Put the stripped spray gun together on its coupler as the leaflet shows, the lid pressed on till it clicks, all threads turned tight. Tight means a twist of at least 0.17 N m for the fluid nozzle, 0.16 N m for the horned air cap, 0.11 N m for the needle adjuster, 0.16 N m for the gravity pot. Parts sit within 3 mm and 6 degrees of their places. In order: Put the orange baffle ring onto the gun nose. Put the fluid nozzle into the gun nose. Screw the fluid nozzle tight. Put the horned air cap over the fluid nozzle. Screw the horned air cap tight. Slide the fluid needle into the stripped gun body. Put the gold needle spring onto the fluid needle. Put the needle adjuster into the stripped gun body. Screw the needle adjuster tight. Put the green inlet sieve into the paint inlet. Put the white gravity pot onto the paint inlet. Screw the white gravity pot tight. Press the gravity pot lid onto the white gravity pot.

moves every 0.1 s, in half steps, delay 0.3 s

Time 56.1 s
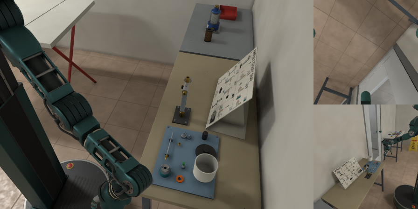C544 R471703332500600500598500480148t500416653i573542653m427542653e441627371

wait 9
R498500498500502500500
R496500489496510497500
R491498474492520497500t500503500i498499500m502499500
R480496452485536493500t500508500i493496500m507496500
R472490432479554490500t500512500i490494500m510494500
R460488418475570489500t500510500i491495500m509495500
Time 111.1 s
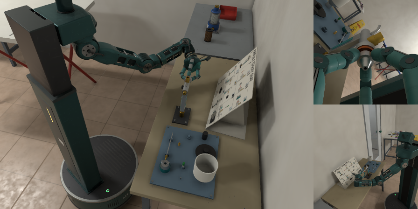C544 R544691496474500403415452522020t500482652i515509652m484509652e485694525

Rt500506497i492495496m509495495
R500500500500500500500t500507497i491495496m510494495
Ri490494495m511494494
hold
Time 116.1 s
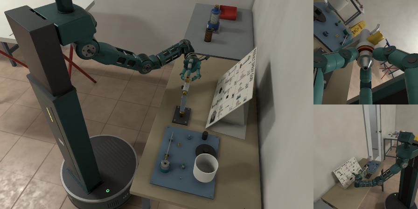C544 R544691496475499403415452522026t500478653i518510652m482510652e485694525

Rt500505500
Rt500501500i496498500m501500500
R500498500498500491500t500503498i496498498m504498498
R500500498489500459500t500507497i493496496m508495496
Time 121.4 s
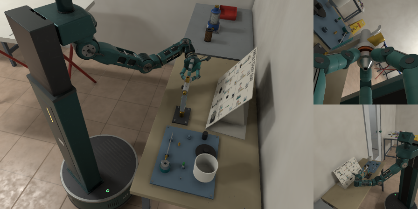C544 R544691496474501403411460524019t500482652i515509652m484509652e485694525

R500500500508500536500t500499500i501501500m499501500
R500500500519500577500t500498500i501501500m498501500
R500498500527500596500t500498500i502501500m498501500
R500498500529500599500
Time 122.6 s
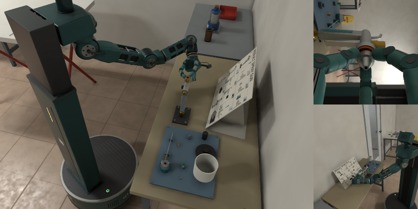C544 R544691496475499403452413513022t500481653i516509653m483510654e491685526

R498500500475500404500
R500500500473500402500t500507497i492496496m510494495
R500500500471500401500t500508496i491495495m511493494
R500500500474498408500t500507498i493496497m509495496
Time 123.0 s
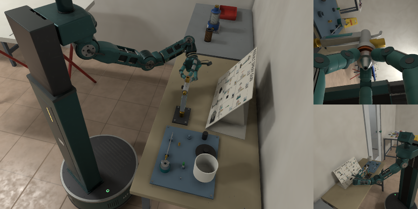C544 R544691496475500403437424517020t500482652i515509652m484509653e488690526

R500500500482498442500t500502499i498499499m503498499
R500500500495500485500t500499500i501500500m499500500
R500500500508500536500t500498500i501501500m499501500
R500500500521500577500t500498500i502501500m499501500
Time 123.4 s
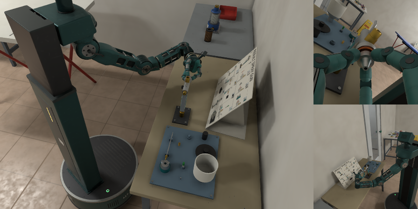C544 R544691495474501403403494525019t500482652i515509652m484509653e483696525

R498500500525500596500t500497500i502501500m498501500
R500498500527500598500
R502500500529500599500
R502500500526500592500t500503500i498499500m504497499
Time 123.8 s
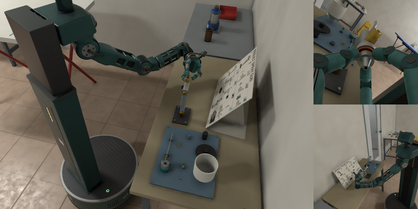C544 R544691496475500403406478525024t500480653i517510652m482510653e484696525

R500498498517500560500t500505500i496498500m506496499
Rt500505500
Rt500505500i499500500m501500500
R500500500498502491500t500503498i497498498m505497497
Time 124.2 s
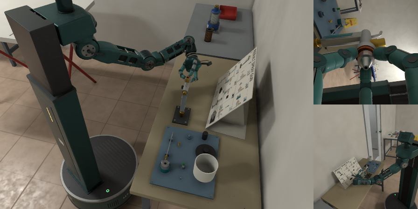C544 R544691496475499403443419515026t500478653i518510652m481511653e489687526

R500500500489502459500t500506497i492495496m509495495
R498500500479500423500t500509495i488493494m513492493
R498500500475498404500
R500500500471500401500i490494495
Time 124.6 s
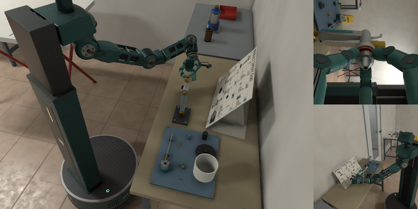C544 R544691496475500403451414513021t500482653i517510653m483510653e491685525

R500500502471500401500
R500500502474498408500t500506497i492496496m509495496
R500500500482498442500t500502499i497499499m503498499
R502500500495500485500t500499500i501500500m499500500
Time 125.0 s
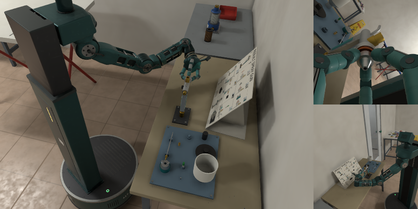C544 R544691495474500403411460524019t500482652i515509652m485509652e485694525

R500500500510500536500t500499500i501501500
R500500500521500577500t500498500i501501500m499501500
R500500500525500596500t500498500i502501500m498501500
R500500500527500598500t500498500
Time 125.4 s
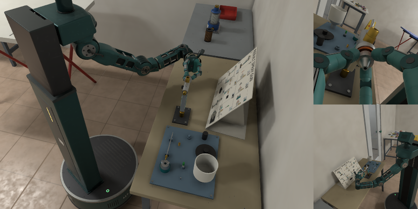C544 R544691496475500403403503525021t500481652i516509652m484509653e483697525

R500500500529500599500t500499500
R500498500526500592500t500503500i498499500m504498499
R500498498517500560500t500505500i496498500m506497499
Rt500505500i496498500
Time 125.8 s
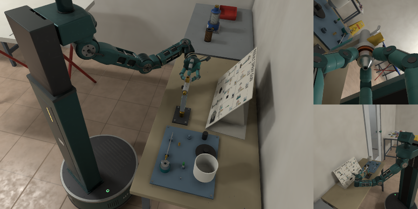C544 R544691496475499403420444521026t500479653i518510652m482511653e486692525

R500500500t500500499i496497500m500500499
R500498500498502491500t500504498i496498498m505497498
R500498500489500459500t500507497i492496496m509495496
R500500500479500423500t500508497
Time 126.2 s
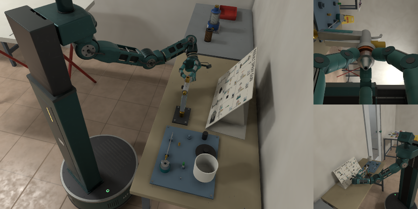C544 R544691495475500403452413513021t500481653i516509653m484509653e491685525

R498500502475500404500
R498500502473500402500i492496496m510494495
R500500500471500401500t500508496i491495495m511493494
R500500500472498408500t500509496i490495494
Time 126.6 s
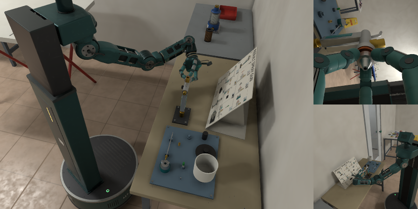C544 R544691495475500403431430518020t500482652i515509652m484509653e488690525

R500500502483498440500m512493494
R500502502492498476500i491495495
hold
Rt500507497i492496496m510494495
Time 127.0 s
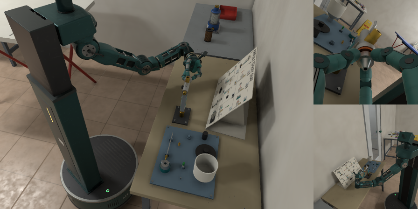C544 R544691495474500403404494526019t500482652i515508652m484509653e483696525

Rt500508497i491495496m511493494
Rt500506497i493496496m509494495
Rt500502499i497499499m503498499
R500500500503500507500t500499500i501500500m499500500
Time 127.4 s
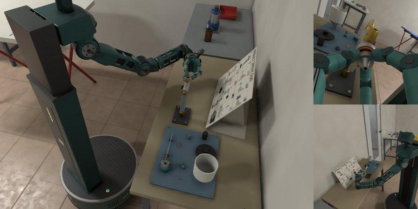C544 R544691495475500403403505525019t500482652i515509652m484509652e483697525

R500500500511502541500t500499500m499501500
R500500500521502577500t500498500i501501500m498501500
R500498500525500596500i502501500m498501500
R500498500527500598500
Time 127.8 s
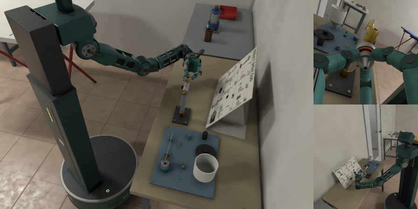C544 R544691495475500403403503525021t500481652i516509652m484509653e483697525

R502498500527500598500
R502500500526500592500t500503500i497499500m503498500
R500500500518500558500t500505500i496498500m505497500
Rt500505500i496497500
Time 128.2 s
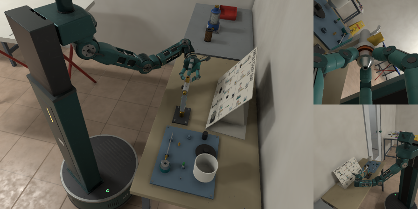C544 R544691495475499403420444521025t500479652i518510652m482511653e486692525

Rt500501500i499499500m502499499
R500498498499502492500t500504498i495497497m506497497
R500498498489500459500t500507496i491495494m510494494
R500498498479500425500t500509495i488493493m513493493
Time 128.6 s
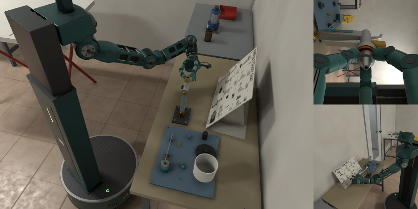C544 R544691496475499403452413513021t500482653i516509653m483510654e491685525

R498500500474500406500t500509496i490494495
R500498500473500402500
R500498500471500401500
R500498502472498408500t500506497i492495496m509495496
